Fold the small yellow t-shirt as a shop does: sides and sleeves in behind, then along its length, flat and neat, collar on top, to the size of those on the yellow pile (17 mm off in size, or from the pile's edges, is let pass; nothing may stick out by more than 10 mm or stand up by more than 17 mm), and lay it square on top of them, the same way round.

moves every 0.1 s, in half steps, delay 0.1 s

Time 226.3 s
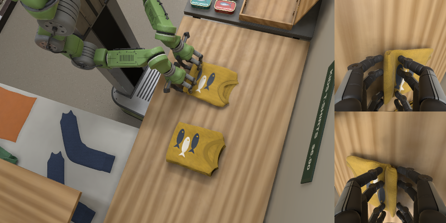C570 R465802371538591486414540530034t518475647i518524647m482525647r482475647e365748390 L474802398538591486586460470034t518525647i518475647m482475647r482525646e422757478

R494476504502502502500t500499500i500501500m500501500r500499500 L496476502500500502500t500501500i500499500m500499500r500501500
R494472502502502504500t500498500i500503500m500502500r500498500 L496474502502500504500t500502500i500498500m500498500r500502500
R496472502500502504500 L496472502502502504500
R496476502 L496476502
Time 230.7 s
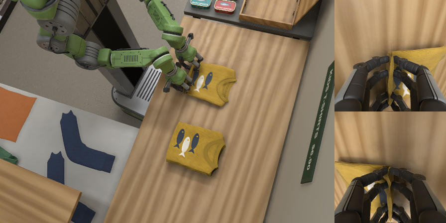C570 R462806373524596489412527538000t518489643i518505642m482508643r482490643e371748390 L474806399525596489589473462004t518512644i518492642m482491643r482511643e424757474

R500496502504500508500t500522488i500472482m500469481r500532480 L500496502504500510500t500476486i500531480m500532480r500466479
R498496502504500508500t500523488m500468480r500533480 L500496502504500508500t500476486i500532480m500533479r500465478
R500496500504500508500t500524487i500470480m500467479r500533479 L500496502504500508500
R500496500504500508500t500524486i500469480r500534478 L500496500502500508500
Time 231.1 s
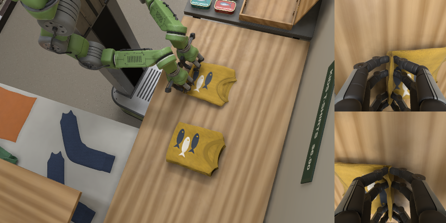C570 R462805373519598492410520539000t518490644i518506642m482508643r482491643e375747389 L474806399518598492590480461004t518511644i518492642m482491643r482511643e426756471

R500498502502500506500t500524486m500466478
Ri500468479
hold
hold
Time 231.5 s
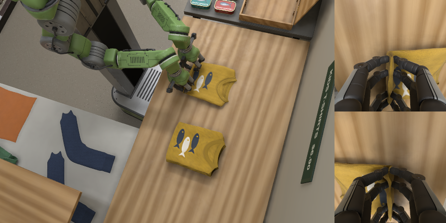C570 R462805373516598493410517539000t518490644i518506642m482508643r482491643e376747389 L474805399516598492590482461004t518511644i518492643m482490643r482511643e426756470

R498498500
Rr500535477
hold
hold
Rt500525485m500466477
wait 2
R498496502 L498494502
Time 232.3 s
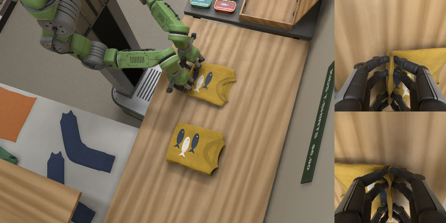C570 R462805373516598493410518539000t518490644i518506642m482508643r482491643e376747389 L474805399516598492590482461004t518511644i518492643m482490643r482511643e426756470

R498490502498500498500 L498490502500500498500
R498484500498500494500 L500484502498500494500
R500478500496500492500 L500480502498500492500
R500474500496500492500 L500474500498500492500
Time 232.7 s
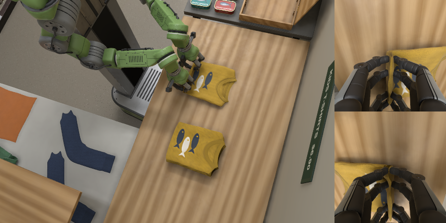C570 R463802373519598491410521539000t518490644i518506642m482508643r482491643e374747389 L474802399520598491590478461003t518511644i518492643m482491643r482511643e426756471

R502472500496500492500 L502472500496500492500
R504474500496500490500 L504472500496500492500
R506474500496498490500 L506472498496500490500
R506474498496498490500 L506474498496500490500
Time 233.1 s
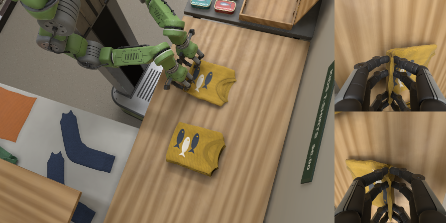C570 R464797372526596488412528538000t518490644i518506642m482508643r482491644e372746389 L475796399526596488588471462003t518511644i518492642m482491643r482511644e425756472

R508472498496500490500 L508474498496498490500t500475486
R510476498496500490500 L508476498496498490500
R510478498496498492500 L508478498498500492500
R508484498498498494500 L508484500498500494500m500533479
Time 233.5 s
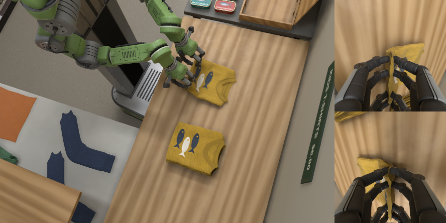C570 R466791372533593486414536536000t518490644i518506642m482508643r482491644e370746389 L478791398533593486586464463003t518511644i518492642m482491643r482511644e425755473

R506488498498500496500 L506488500498498496500
R502492500 L502494500i500533479r500464477
R500496502500500498500 L500496500500500498500
hold
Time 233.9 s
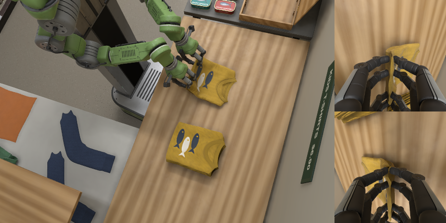C570 R467790371534593485414538536000t518490644i518506642m482508643r482491644e371746389 L479790398535593485585462464003t518511644i518492642m482491643r482512644e425755473

R498500500
hold
hold
R502492500498500498500 L502492500498500498500
R506484498498500496500 L506484498498500496500
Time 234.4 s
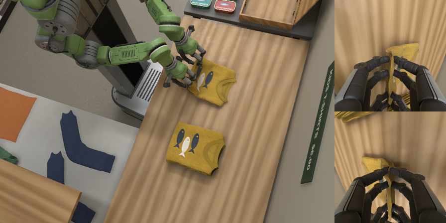C570 R467789371535592485415538536000t518490644i518506642m482508643r482491644e370746389 L479789397535592485585462464003t518511644i518492642m482491643r482512644e425755473

R510474496498500494500 L510476498498500494500
R516466495498500492500 L514468496496500492500
R520460493496498492500 L518460493496498492500
R522458491496498490500 L522458493496498492500
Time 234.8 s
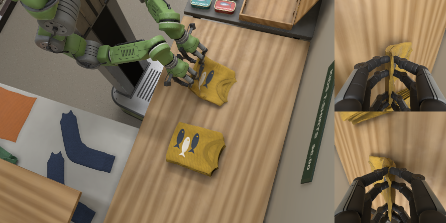C570 R472781369540590483417544534000t518490644i518506642m482508643r482491644e372745389 L483782396540590483583456466003t518511644i518492642m482491643r482512644e426755471

R524458491496500490500 L524456491496498490500
R524458491496500492500 L524456491498498490500
R526456491496498492500 L524458491498498492500
R526458491496498492500 L526458491496500492500
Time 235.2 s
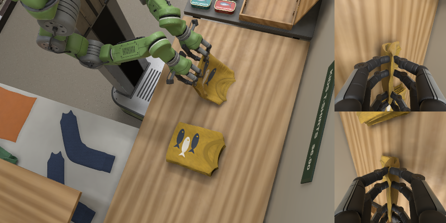C570 R477774367545587481419549533000t518490644i518506642m482508643r482491644e376744389 L488774394545587481581451468003t518512644i518492642m482492643r482512644e428753467

R528460491498498492500 L526460491498500492500r500463476
R528460491498498492500 L526460491498498492500
R530460489498498494500 L528460491498498494500
R530462489498498496500 L530460491498498494500
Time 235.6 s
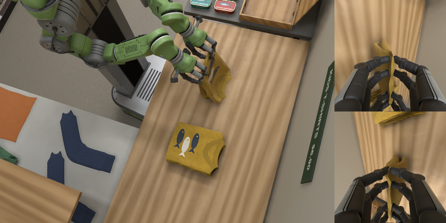C570 R483765365550584480421554531000t518490644i518506642m482508643r482491644e382743388 L494765392550584480578446469003t518512645i518493642m482492643r482512645e431752462

R532462489498498496500 L530462489498498496500m500533479
R532462489498498496500 L530464489498496496500
R534462489498498496500 L532462489
R536462487498498496500 L532464489498498498500t500474485
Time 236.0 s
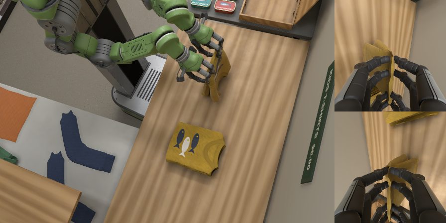C570 R492756362552583480422556529000t518490644i518506642m482508643r482491644e391741386 L502756389552583480578444472003t518512645i518493642m482492643r482512645e435749456

R536466487498496496500 L532466489498496496500
R536468487500496498500 L532468489
R536470487500496498500 L534470489500496498500
R538472487500496498500 L534472489500496498500
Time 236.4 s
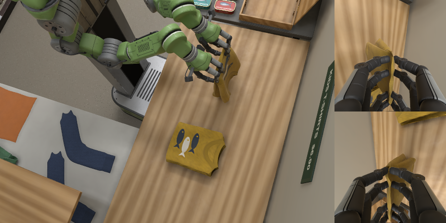C570 R500750359554582481422557526000t518490644i518506642m482508643r482491644e400738384 L510750386554582481578443474003t518512645i518493642m482492643r482512645e440745450

R538474487500496498500 L536474489500496498500
R540476487500496498500 L536476487498496500500
R542478487500496500500 L536478487498496500500
R542478485500496500500 L538478487500496500500
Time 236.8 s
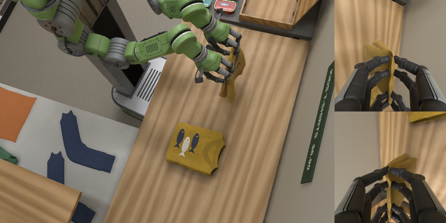C570 R508746356554582483422557524000t518490644i518506642m482508643r482491644e409733382 L517746383555582482578443476003t518512645i518493642m482492643r482512645e446741444

R542480485498496498500 L540480487500494498500
R542482487498496498500 L540482487
R540484487500496500500 L536486489500496500500
R538486487500496500500 L534486491500496500500
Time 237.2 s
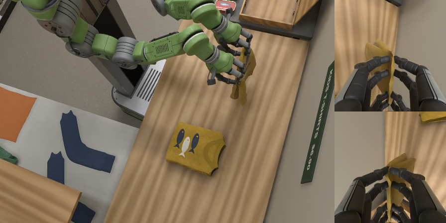C570 R518742353555582484421557522000t518490644i518506642m482508643r482491644e418729379 L526742380555582485579443478003t518512645i518493642m482492643r482512645e452736439

R530490491500496498500 L526490491498496500500
R520492493 L518492495
R508496498 L508496500
Lt501474485
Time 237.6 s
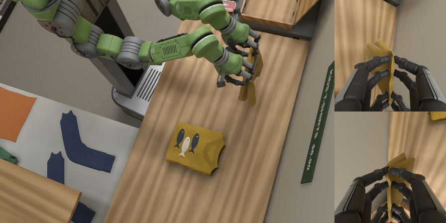C570 R523741351555582485421557520000t518490644i518506642m482508643r482491644e423726377 L531741379555582485580443480003t518512645i518493642m482492643r482512645e455734437

R498496502
hold
hold
hold
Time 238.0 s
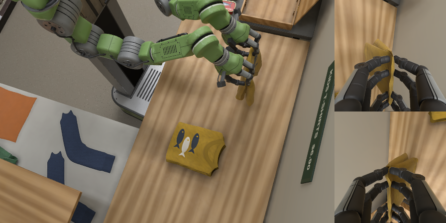C570 R523741351556582485421558520000t518490644i518506642m482508643r482491644e423726377 L530741379555582485579443480003t518512645i518493642m482492643r482512645e455734437

hold
hold
hold
hold
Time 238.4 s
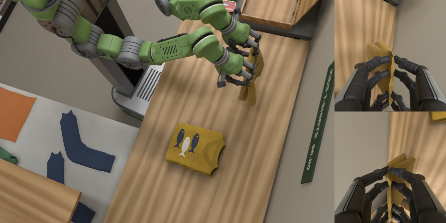C570 R523741351556582485421558520000t518490644i518506642m482508643r482491644e423727377 L531741379555582485579443480003t518512645i518493642m482492643r482512645e455734437

hold
hold
hold
hold
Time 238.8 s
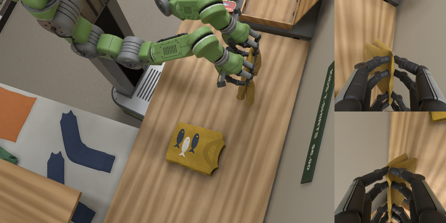C570 R523741351556582485421558520000t518490644i518506642m482508643r482491644e423727377 L530741379555582485579443480003t518512645i518493642m482492643r482512645e455734437

hold
hold
hold
hold
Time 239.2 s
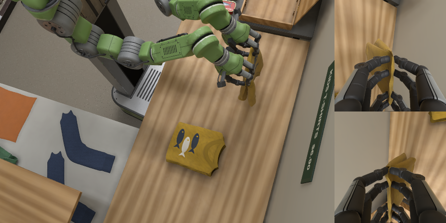C570 R523741351556582485421558520000t518490644i518506642m482508643r482491644e423727377 L530741379555582485579443480003t518512645i518493642m482492643r482512645e455734437

hold
hold
hold
hold
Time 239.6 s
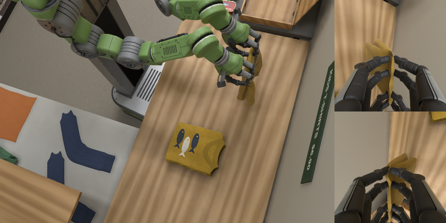C570 R523741351556582485421558520000t518490644i518506642m482508643r482491644e423727377 L530741379555582485579443480003t518512645i518493642m482492643r482512645e455734437

hold
hold
B499497499
B496488496
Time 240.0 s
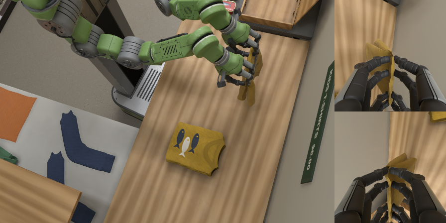C570 R523741350556582485421557520000t518490644i518506642m482508643r482491644e422727377 L530741378555582485579443480003t518512645i518493642m482492643r482512645e455734437

B492476492
B488465488
L486494488502498498500 B485455485
B482448483
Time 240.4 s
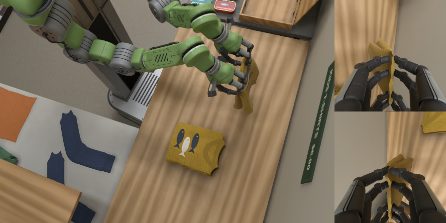C570 R510741336555582483421557523000t518490644i518506642m482508643r482491644e409727365 L518741364555582483579443478003t518512645i518493642m482492643r482512645e444734424

B481444482
B480443481
B481446482
B483451483
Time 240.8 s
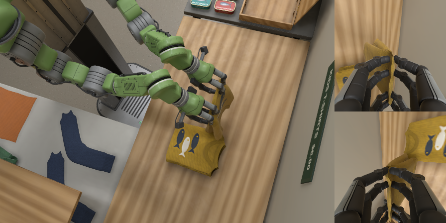C570 R484741311554582481423558527000t518490644i518506642m482508643r482491644e386727347 L494741338554582481577443473003t518512645i518493642m482492643r482512645e424734403

B486458486
B489467489
B492478493
hold
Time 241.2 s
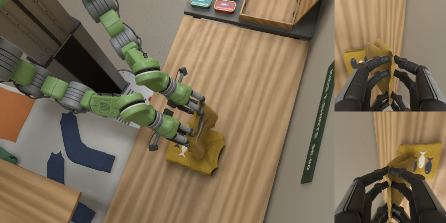C570 R467741296554582479424558530000t518490644i518506642m482508643r482491644e372726336 L478741323554582479576442470003t518512645i518493642m482492643r482512645e412734391

hold
hold
hold
R494498498500500500500
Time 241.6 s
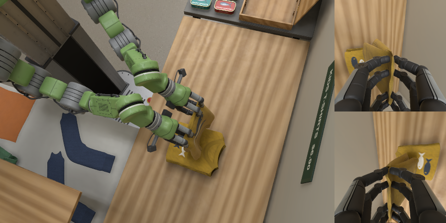C570 R470741298553582478424557530000t518490644i518506642m482508643r482491644e372726336 L480742325553582479577443471003t518512645i518493642m482492643r482512645e412734391

hold
hold
hold
hold
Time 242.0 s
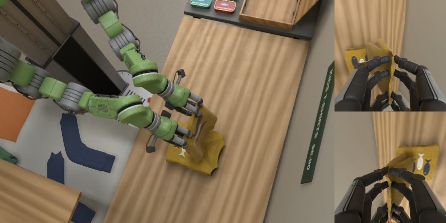C570 R468741297553582479424558530000t518490644i518506642m482508643r482491644e372726336 L478741323554582479576442471003t518512645i518493642m482492643r482512645e411734391

hold
hold
L498498502
hold
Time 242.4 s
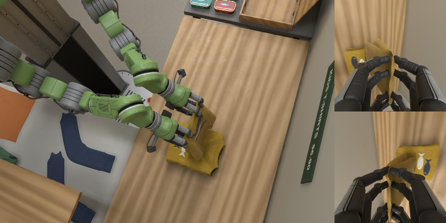C570 R469741297553582479424557530000t518490644i518506642m482508643r482491644e372726336 L479741324553582479577443471003t518512645i518493642m482492643r482512645e412734391

hold
hold
hold
hold
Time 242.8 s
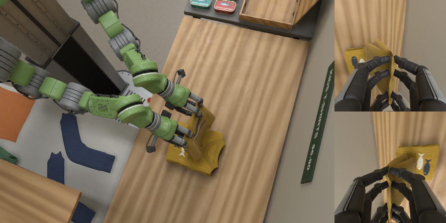C570 R468741297553582479424557530000t518490644i518506642m482508643r482491644e372726336 L479741324553582479576443471003t518512645i518493642m482492643r482512645e411734391

hold
hold
hold
hold
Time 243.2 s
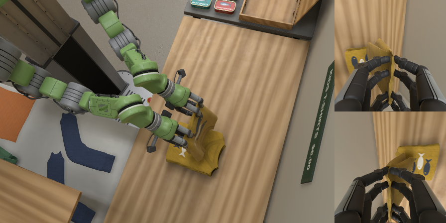C570 R468741297553582479424557530000t518490644i518506642m482508643r482491644e372726336 L479741324553582479576443471003t518512645i518493642m482492643r482512645e411734391

hold
hold
hold
hold
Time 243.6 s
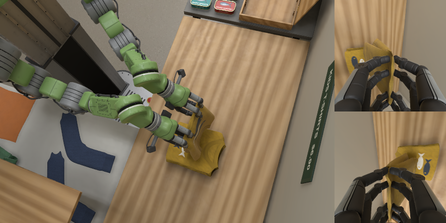C570 R468741297553582479424557530000t518490644i518506642m482508643r482491644e372726336 L479741324553582479576443471003t518512645i518493642m482492643r482512645e411734391

hold
hold
hold
hold
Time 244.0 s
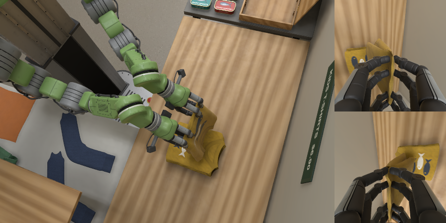C570 R468741297553582479424557530000t518490644i518506642m482508643r482491644e372726336 L479741324553582479576443471003t518512645i518493642m482492643r482512645e411734391

hold
hold
hold
hold
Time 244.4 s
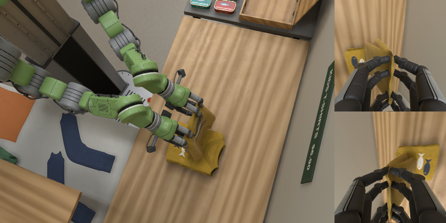C570 R468741297553582479424557530000t518490644i518506642m482508643r482491644e372726336 L479741324553582479576443471003t518512645i518493642m482492643r482512645e411734391

hold
hold
R504496498 L504496498
R510496492 L510496492
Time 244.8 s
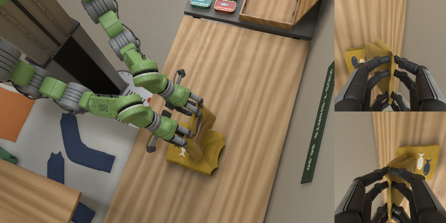C570 R469741297553582479424557530000t518490644i518506642m482508643r482491644e372726335 L479741323553582479576443471003t518512645i518493642m482492643r482512645e412734390

R518496485 L518496485
R523496481500498500500 L521494481
R527494477 L525494479
R529496477 L529494477
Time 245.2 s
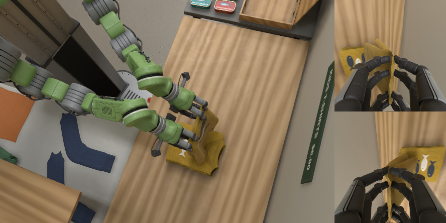C570 R475740292553582479423557529000t518490644i518506642m482508643r482491644e377723333 L485740319553582479577443471003t518512645i518493642m482492643r482512645e415730387

R529496477 L531496477
R529496477 L531496479
R531496477 L531498479
R533498477 L531498477
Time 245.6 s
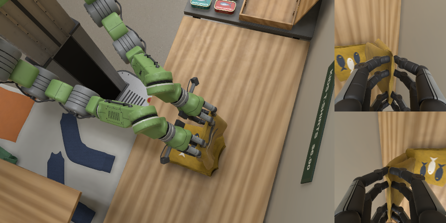C570 R482740287553582479423557529000t518490644i518506642m482508643r482491644e383718329 L492740313553582479577443471003t518512645i518493642m482492643r482512645e419726383

R533500477 L533500475
R533502475 L533502475
R533504475 L535504477
R533506477 L535504479
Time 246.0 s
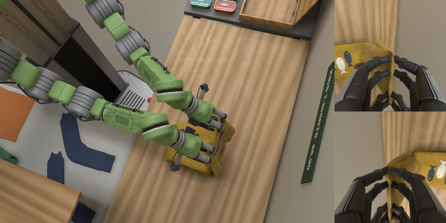C570 R490741281553582479423557529000t518490644i518506642m482508643r482491644e389713325 L500741307553582479577443471003t518512645i518493642m482492643r482512645e424720379

R531508481 L531508483
R528510485 L528510485
R524518489 L526518489
R520526493 L520526493
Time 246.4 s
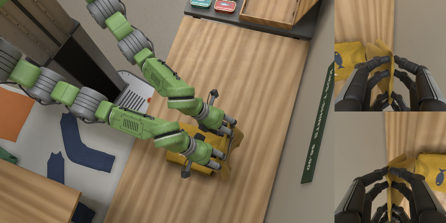C570 R496744278553582479423557529000t518490644i518506642m482508643r482491644e394708323 L506744304553582479577443471003t518512645i518493642m482492643r482512645e428715376

R506532500 L506534500
R490532506 L490532506
R474528511 L476528511
R466520513 L466520515
